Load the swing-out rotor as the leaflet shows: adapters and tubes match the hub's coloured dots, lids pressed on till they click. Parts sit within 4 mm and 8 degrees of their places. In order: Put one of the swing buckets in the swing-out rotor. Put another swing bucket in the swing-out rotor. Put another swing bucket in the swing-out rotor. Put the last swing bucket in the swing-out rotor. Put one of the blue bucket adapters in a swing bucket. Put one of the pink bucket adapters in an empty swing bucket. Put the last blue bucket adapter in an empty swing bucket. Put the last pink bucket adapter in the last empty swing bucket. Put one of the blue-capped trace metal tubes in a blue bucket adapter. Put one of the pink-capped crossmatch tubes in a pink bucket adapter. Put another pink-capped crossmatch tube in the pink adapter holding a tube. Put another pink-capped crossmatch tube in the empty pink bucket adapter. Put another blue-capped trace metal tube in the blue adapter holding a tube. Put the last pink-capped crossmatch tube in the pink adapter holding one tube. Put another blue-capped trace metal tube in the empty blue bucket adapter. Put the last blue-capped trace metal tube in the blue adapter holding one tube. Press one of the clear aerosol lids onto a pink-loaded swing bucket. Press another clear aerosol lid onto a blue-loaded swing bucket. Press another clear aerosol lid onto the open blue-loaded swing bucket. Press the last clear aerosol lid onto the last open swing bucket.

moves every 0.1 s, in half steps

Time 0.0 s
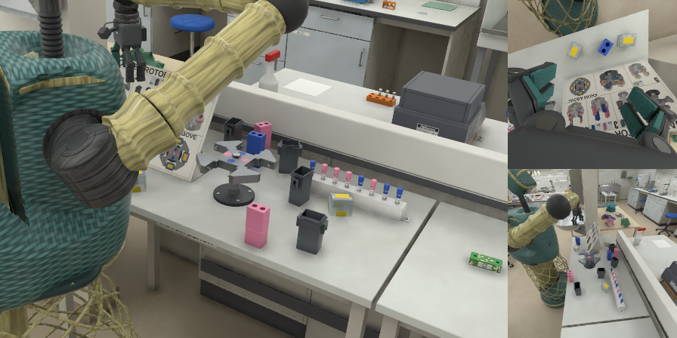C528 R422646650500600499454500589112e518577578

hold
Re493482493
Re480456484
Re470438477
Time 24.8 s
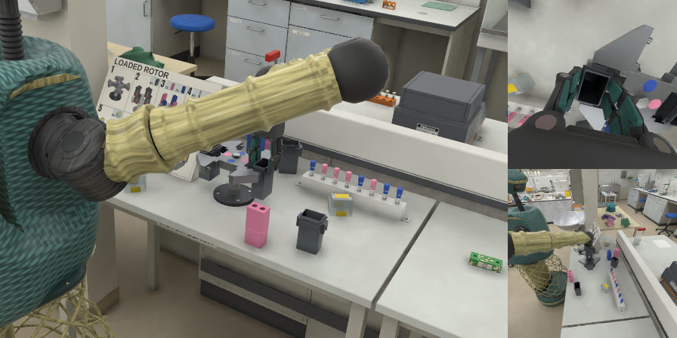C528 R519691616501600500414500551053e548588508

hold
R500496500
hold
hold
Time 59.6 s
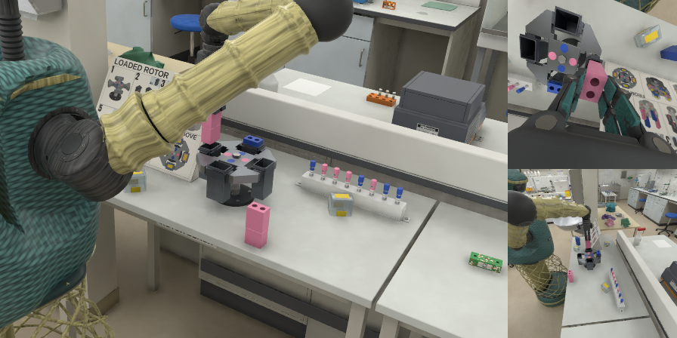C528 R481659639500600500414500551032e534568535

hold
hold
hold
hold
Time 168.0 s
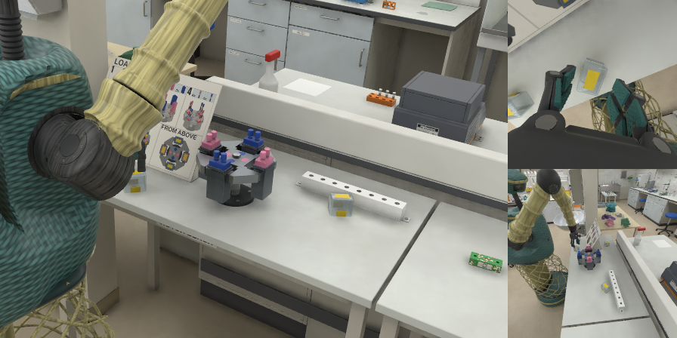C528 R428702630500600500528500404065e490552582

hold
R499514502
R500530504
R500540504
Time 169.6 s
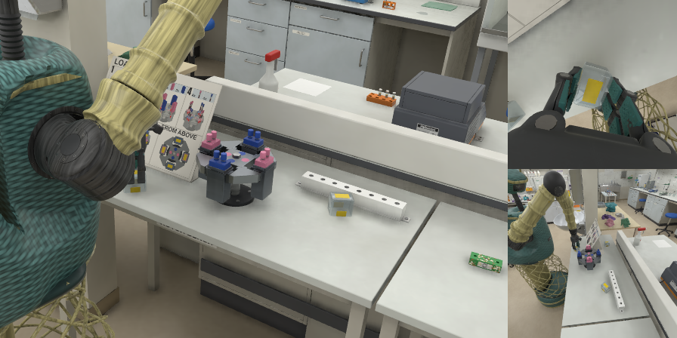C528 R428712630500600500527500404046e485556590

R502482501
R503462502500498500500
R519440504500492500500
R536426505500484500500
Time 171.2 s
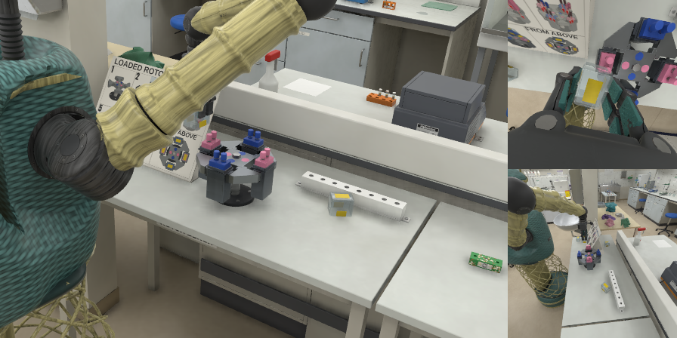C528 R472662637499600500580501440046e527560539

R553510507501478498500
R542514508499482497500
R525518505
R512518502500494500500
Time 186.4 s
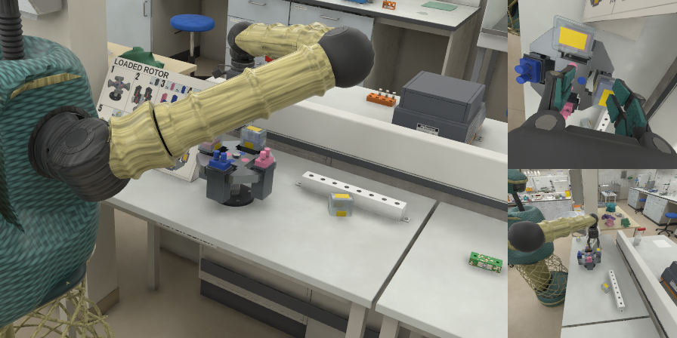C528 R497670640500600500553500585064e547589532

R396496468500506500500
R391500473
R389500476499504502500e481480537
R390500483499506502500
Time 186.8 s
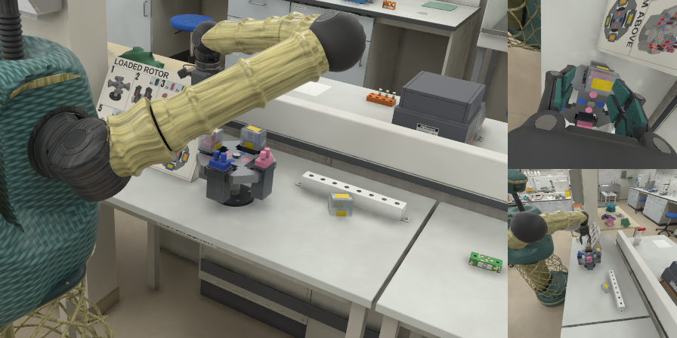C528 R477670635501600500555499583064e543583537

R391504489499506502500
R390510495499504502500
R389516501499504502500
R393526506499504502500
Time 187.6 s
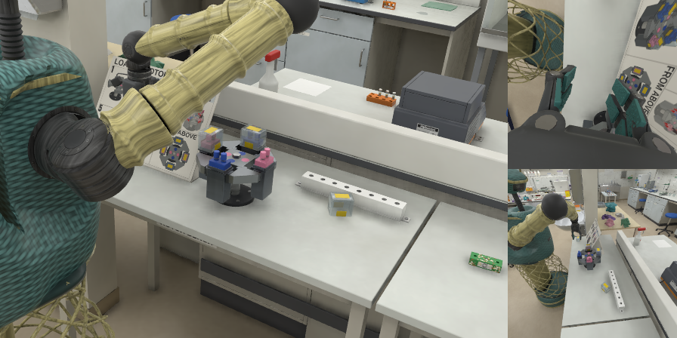C528 R432680636501600500561500579064e523575572

R402540534501506503500
R405540538
R406540541502504501500
R407540546502504501500
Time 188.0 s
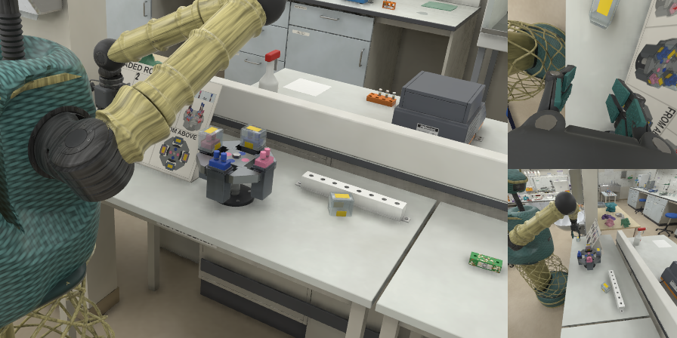C528 R409689644501600500564500577064e507577592

R410540550502506501500
R414540554
R418540555502504501500
R429536552502504501500
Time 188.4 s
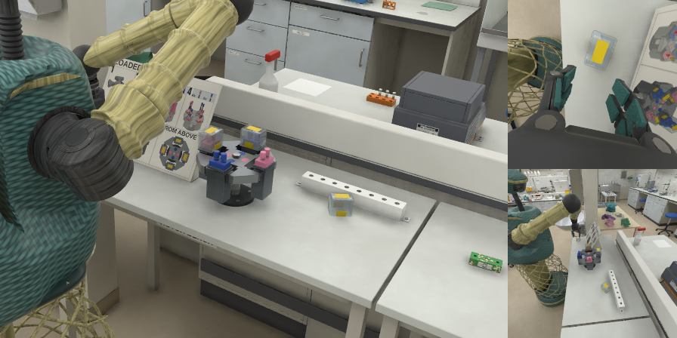C528 R390698655500600499567500574064e489583609

R442528545
R461520533502502501500
R476512521
R489506512
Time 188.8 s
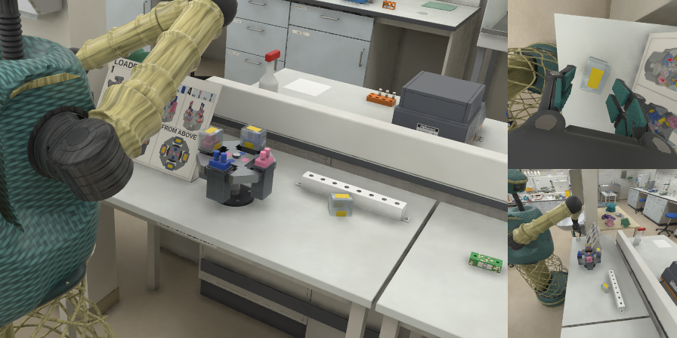C528 R382702661500600500568500574064e480588616

hold
hold
hold
hold
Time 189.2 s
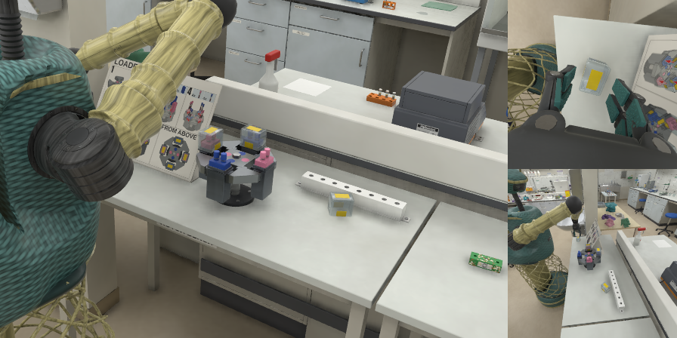C528 R382702661500600500568500574064e480588617

R501514503500502500500
R501530505
R502540504
R501538503
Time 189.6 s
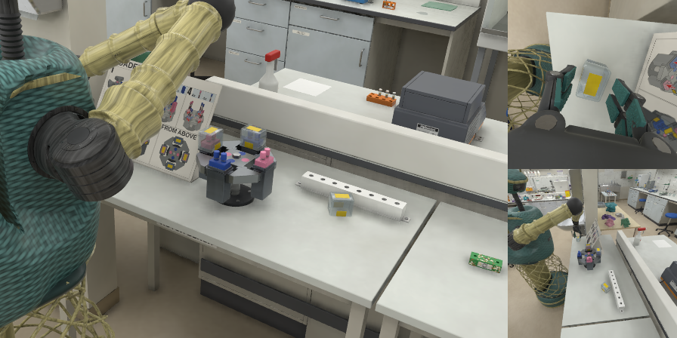C528 R383708662500600500568500573064e479591618

R500530500
R498518499
R500508500
hold
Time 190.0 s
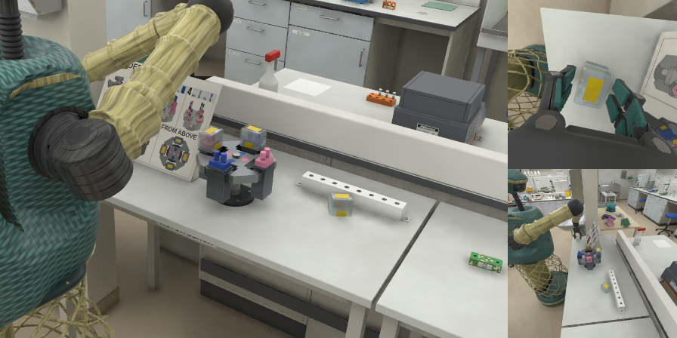C528 R383712662500600500568500573064e478593620

R500500500
R500500500500500500473
hold
hold
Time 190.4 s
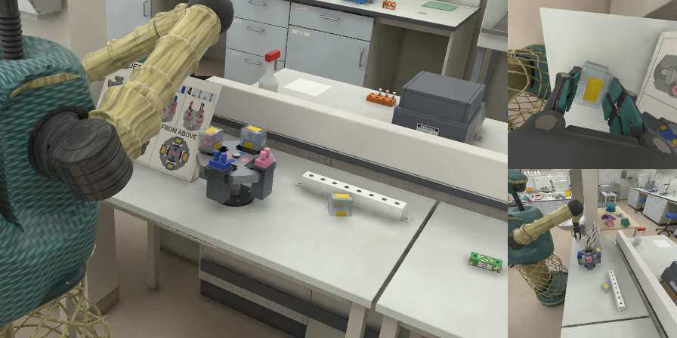C528 R383712662500600500568500573046e478593620

hold
hold
hold
R504482498
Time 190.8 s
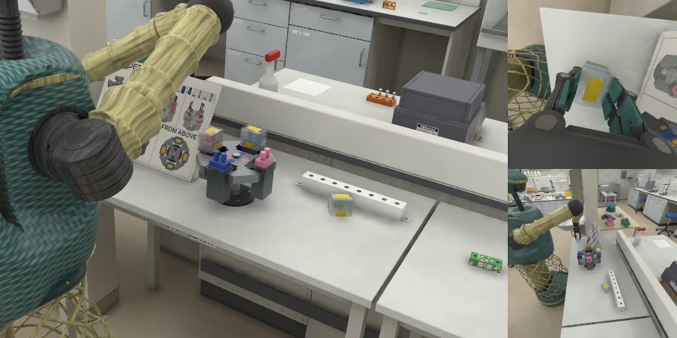C528 R383712662500600500568500573046e478593620

R510462494
R533448482500498500500
R558446466500496500500
R579450458499496502500
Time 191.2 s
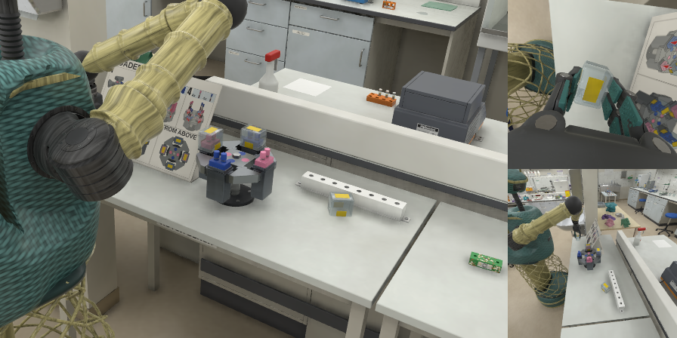C528 R392701657500600501567500574046e486587613

R586454454497496501500
R588456454498494499500
R587456453498494499500
R587456453498494499500
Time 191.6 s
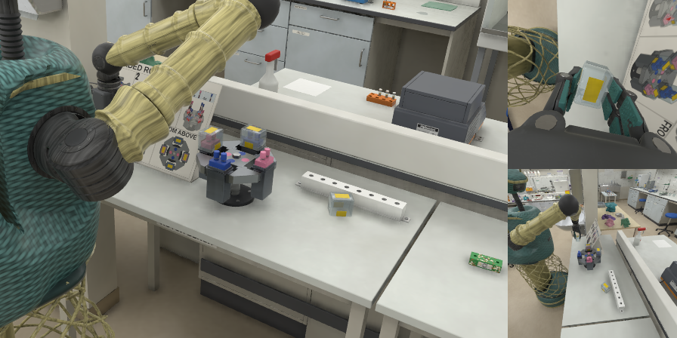C528 R411692647499600500564500577046e504581597

R589456454498494499500
R589458454498494499500
R589458454
R589458454498496499500
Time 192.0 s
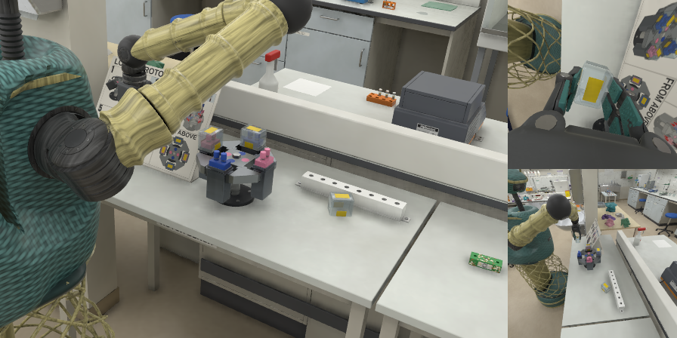C528 R430682638500600500561500579046e520577577

R589456454498494499500
R589456454498494499500
R588458455500494500500
R589458454498494499500
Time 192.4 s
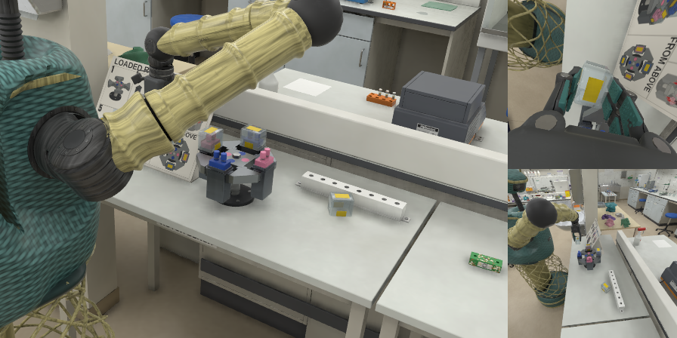C528 R449673628499600501557500582046e533576554

R589458454499494497500
R589458454e538514388
R588460455498496499500
R587466457498494499500
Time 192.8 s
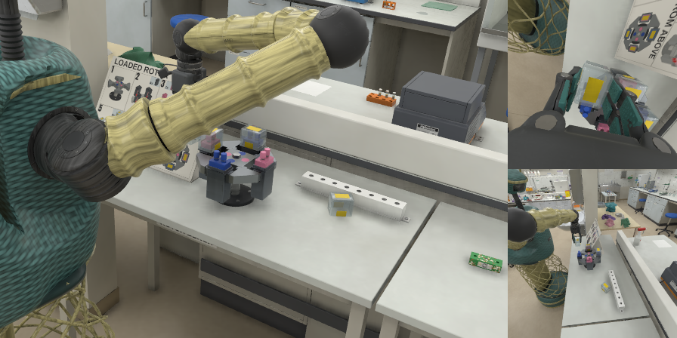C528 R468664619499600501554500584046e542579530

R580474460498494499500
R569484463
R562494468498496499500
R554506473
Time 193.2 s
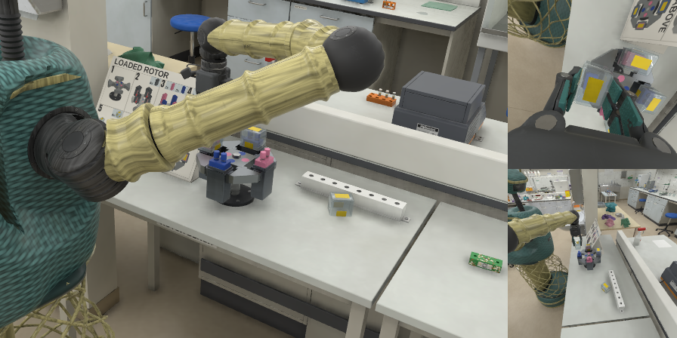C528 R483662611499600500551500586046e546584511

R545514477
R529518486499498497500
R512518495
R503512499
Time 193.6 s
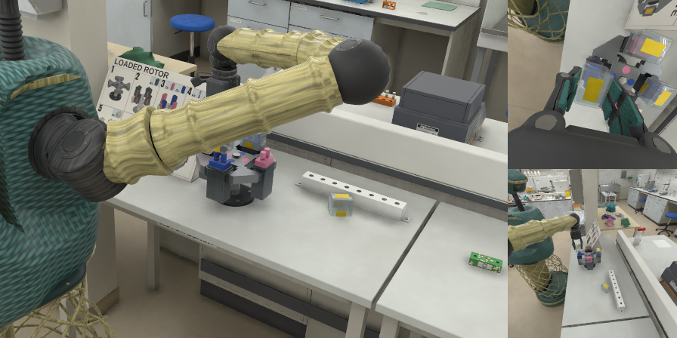C528 R489665609500600500551500586046e548587506

R500504500500500500500
hold
hold
hold
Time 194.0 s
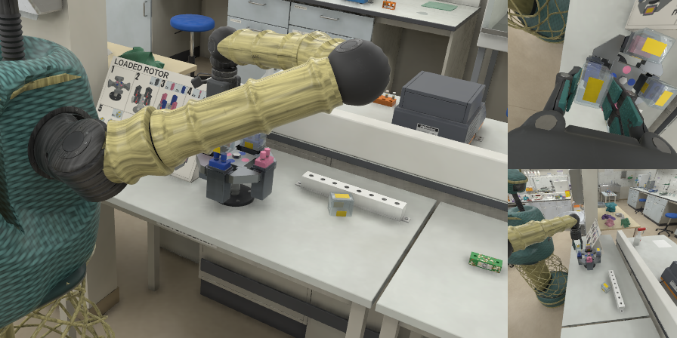C528 R489666608500600500551500586046e548588505

hold
hold
R500504500
R503512499500502500500
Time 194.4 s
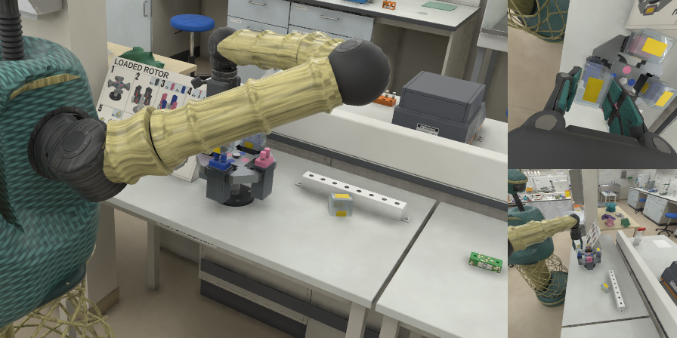C528 R489666608500600500551500586046e548588505

R501530498
R501546498
R498548499e513528510
R499538502e511524509
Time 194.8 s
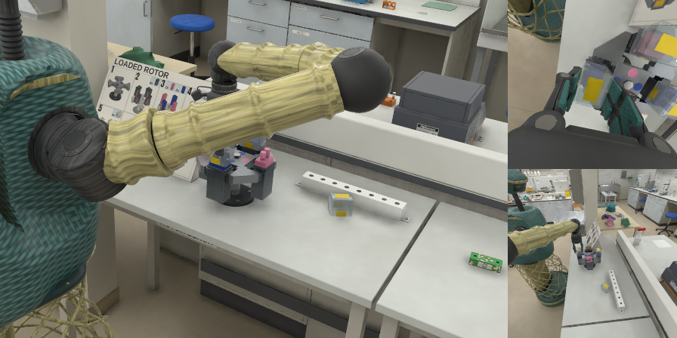C528 R489675608500600500551500586046e550592507

R500528500e506514506
R498520499e503506502
R498516499
R500514500
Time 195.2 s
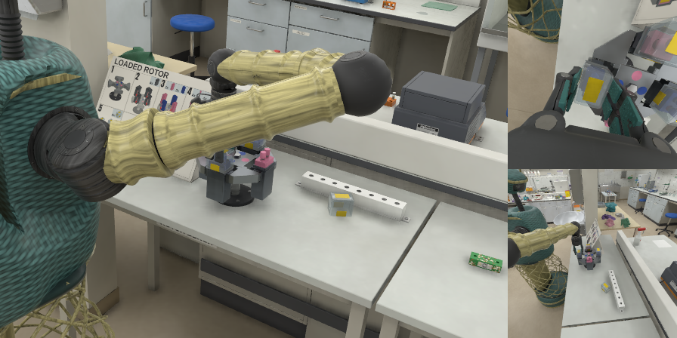C528 R489679608500600500551500586046e551594508

R500516500
R500522500
hold
hold
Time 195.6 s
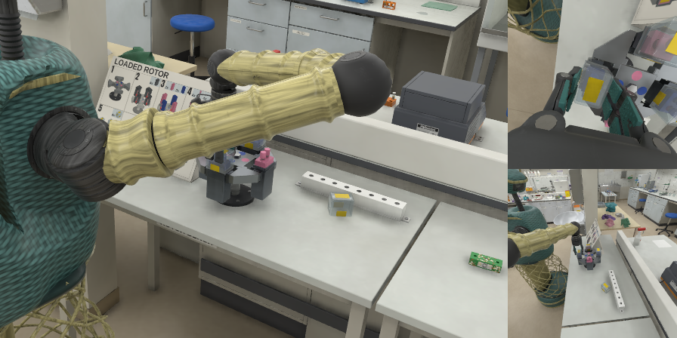C528 R489680608500600501551499586046e551594508

hold
R500512500
R500502500499500502510
R500500500499500502509
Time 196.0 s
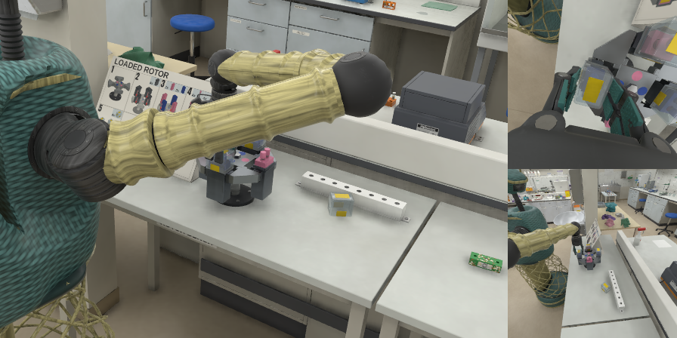C528 R489680608499600500552500586056e551594508

R500498500
hold
hold
R499498502
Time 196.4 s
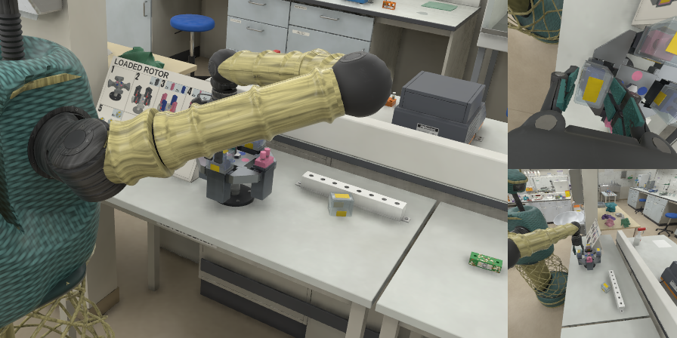C528 R489679608499600500551500586055e551594508

hold
hold
hold
R500480500
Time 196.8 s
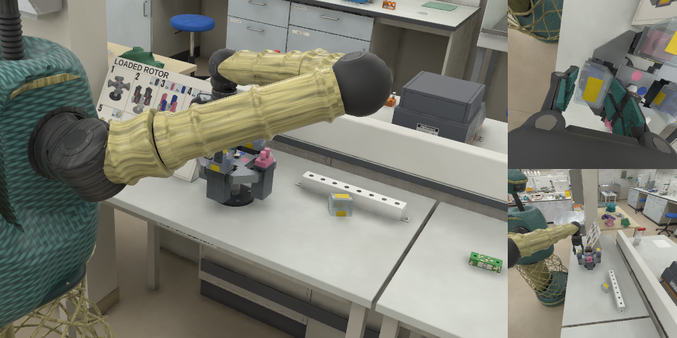C528 R489679608499600500551500586055e551594508

R503462499
R513456501499498497500
R531464502499494497505
R551476504500490500500
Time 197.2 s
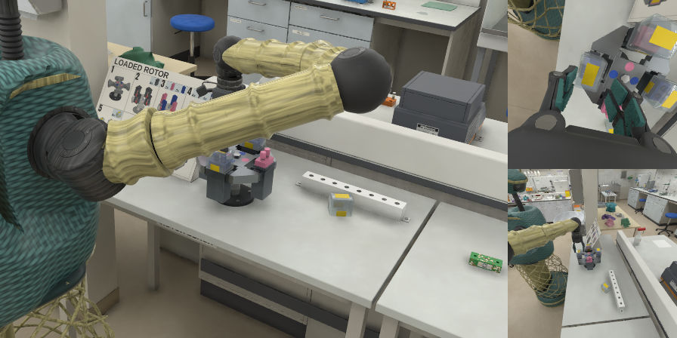C528 R494670608500600500549500587061e550591504

R567490504500486500500
R579498503500484500500
R583502504500484500500
R583504504500484500500e508530474
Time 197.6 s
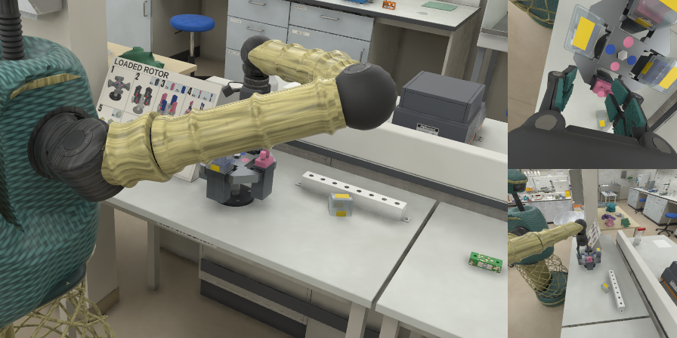C528 R511670609499600500538500592060e551596497

R582506505499484497500e507526479
R580508504499486497500e504522484
R578512505501486498500
R585522505501484498500
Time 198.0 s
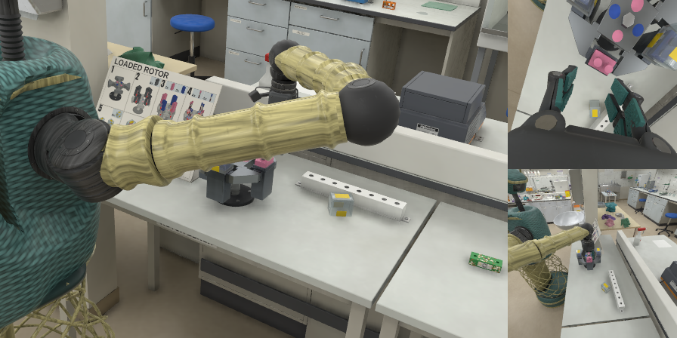C528 R528672611500600500528500596060e552601493

R592536504499482497500
R592550504499482497500
R588558507500482500500
R587562506501484498500
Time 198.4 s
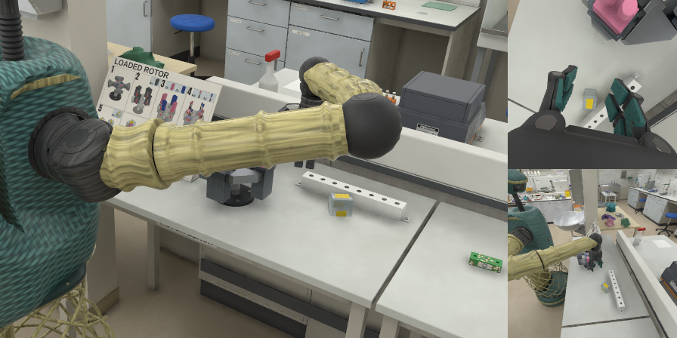C528 R548683612499600500515500599060e554607492

R585562505501484498500
R585560505501482498500
R583558504499484497500
R573552505499486497500
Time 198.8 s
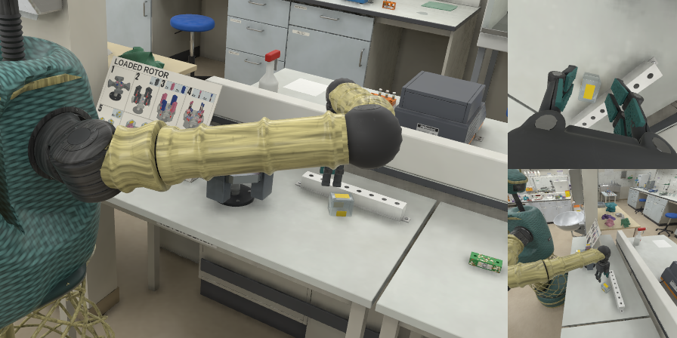C528 R566696613499600499503501600060e556613495

R559542506501488498500
R539528504501492498500
R525518500501496498500e503516502
R512508502501498498500
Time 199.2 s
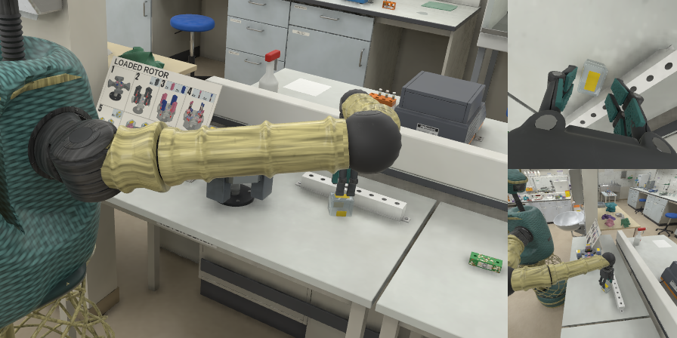C528 R575702613500600500497500600060e557617497

hold
R497500501
hold
hold
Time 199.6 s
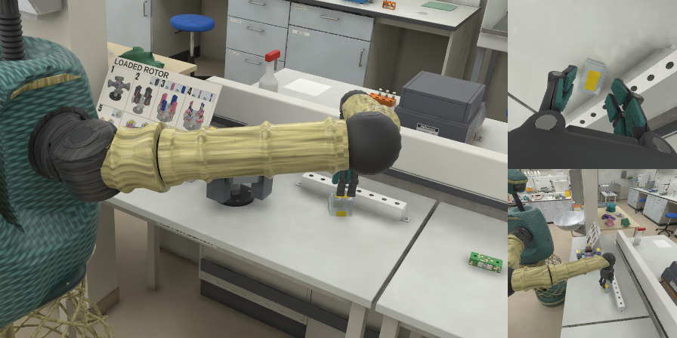C528 R575702613500600500497500600060e557618497

hold
hold
hold
R497498501
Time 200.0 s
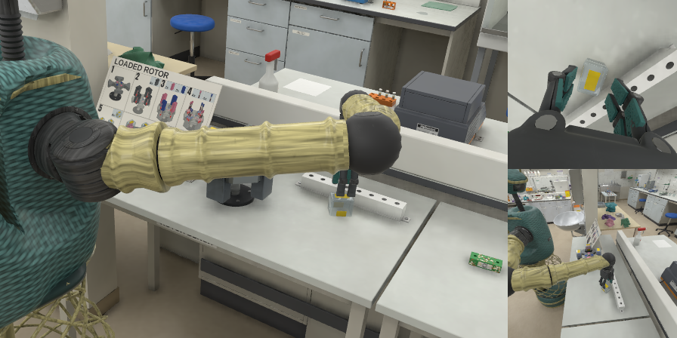C528 R575702613500600500497500600060e557618497

R496498502
hold
hold
hold
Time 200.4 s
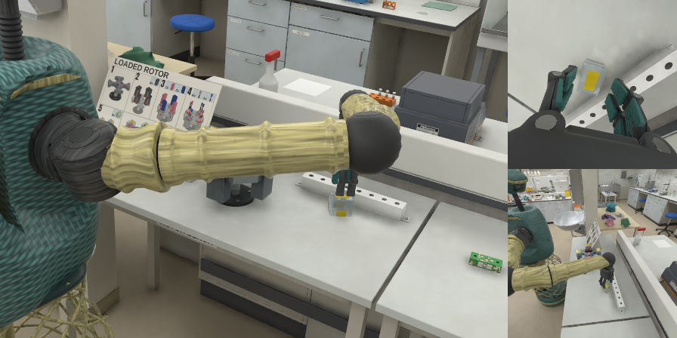C528 R574702614500600500497500600060e557618497

R500514500
R501528498
R501538498
R500534500
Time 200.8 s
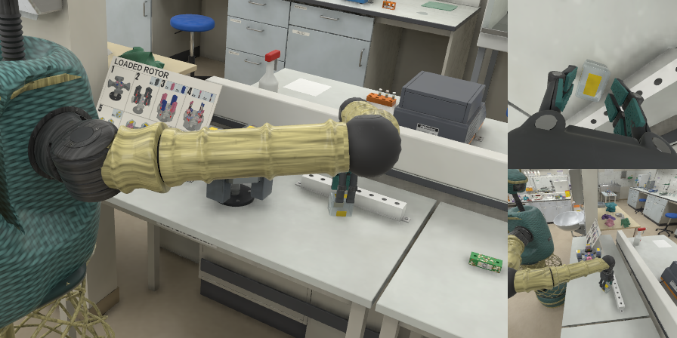C528 R575708613500600500497500600060e557619498

R499526502
R497518501
hold
hold
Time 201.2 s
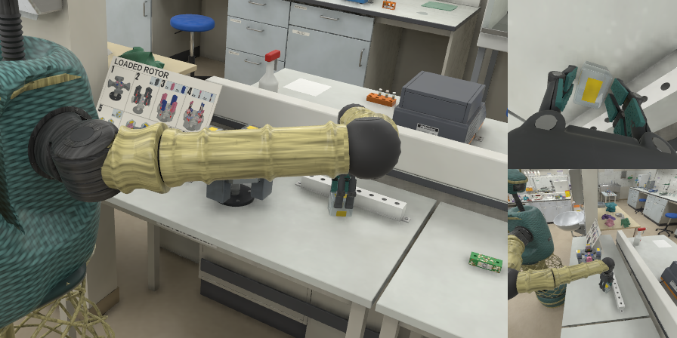C528 R575711613500600500497500600060e557621498

R500498500500500500477
hold
hold
hold
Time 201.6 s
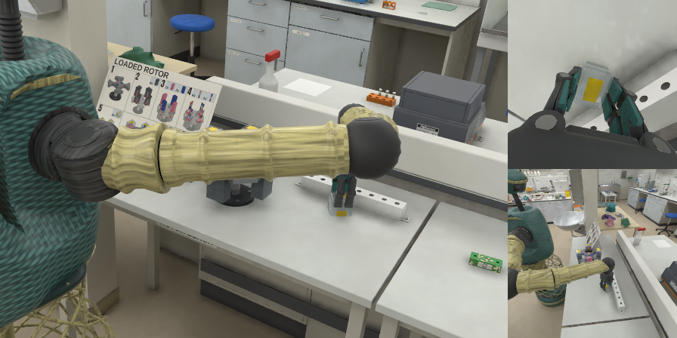C528 R575711613500600500497500600046e557621498

hold
hold
R496480502
R490458501501496498500
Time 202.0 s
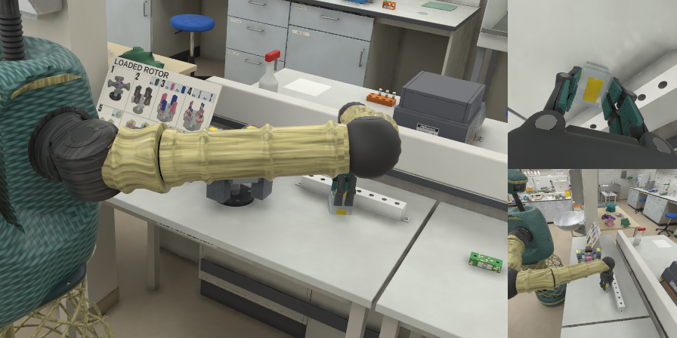C528 R575709614500600500497500600046e557620498

R471436502500486500500
R450424504500476500500
R437418506500468500500
R430418506500464500500
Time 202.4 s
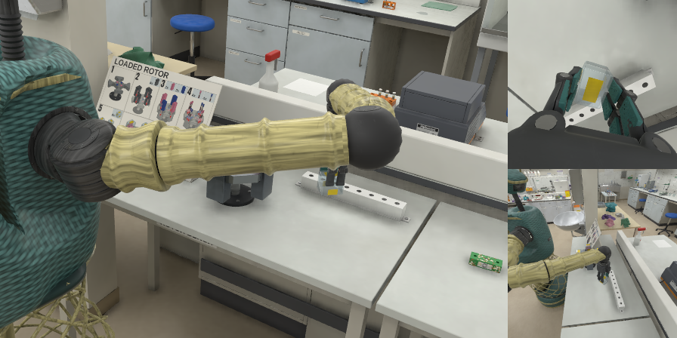C528 R564693614501600501478499598046e556614495

R428420505497462501500e494474494
R428420505497462501500
R427420507499464502500
R425418506499464502500
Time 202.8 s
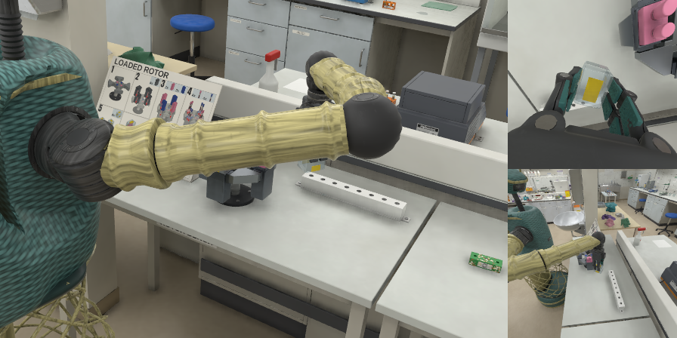C528 R549676615501600500452500588046e554608494

R425420506499462502500
R427428507499462502500
R428448505499462502500
R428468505499462502500
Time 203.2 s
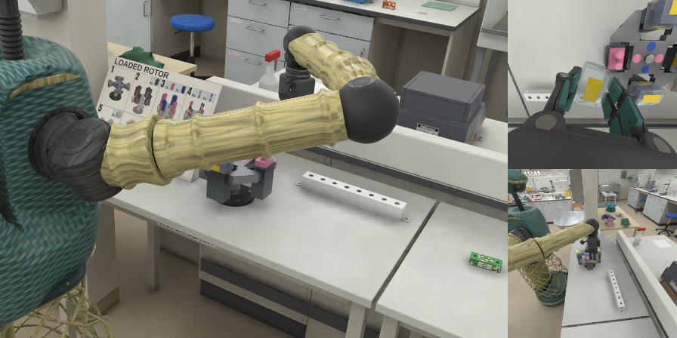C528 R535663615500600500432500574046e553601495

R434486506500466500500
R440498505500470500500
R450506504499474502500e503504515
R461512503499480502500
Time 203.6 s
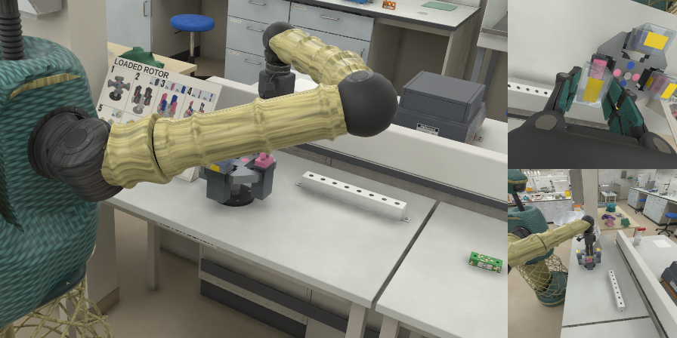C528 R521663616500600500416500555046e552600499

R474518501500488500500
R486516501500494500500
R493510501
hold
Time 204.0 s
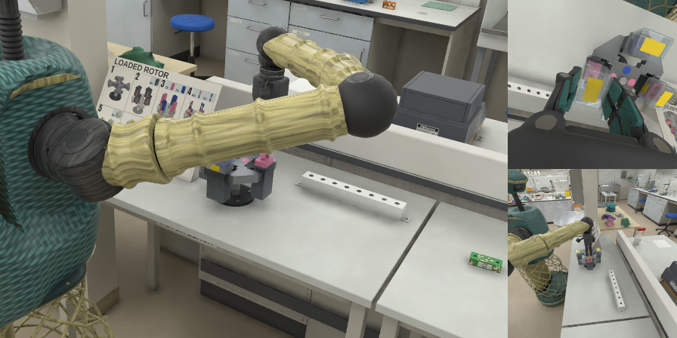C528 R518666616500600500414500551046e553601500

hold
hold
hold
R500516500
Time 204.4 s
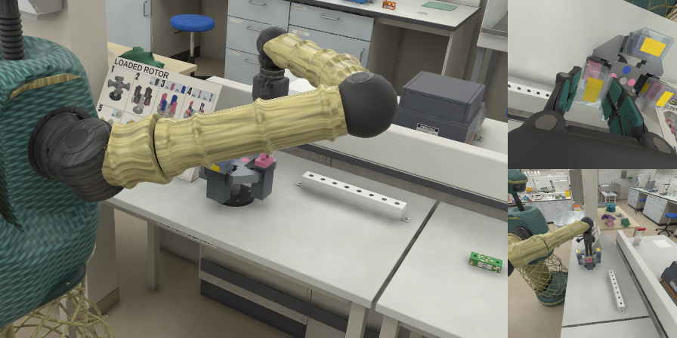C528 R519666616500600500414500551046e553601500

R500534500
R500546500
R499546502
R499536502
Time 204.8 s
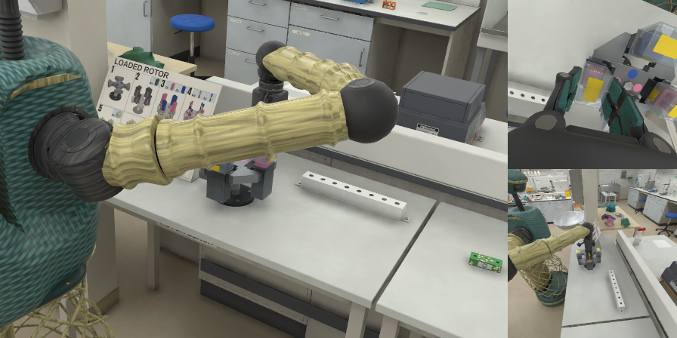C528 R519675616500600500414500551046e554604501

R497526501
R498518499
R500516500
R499514502502502501500
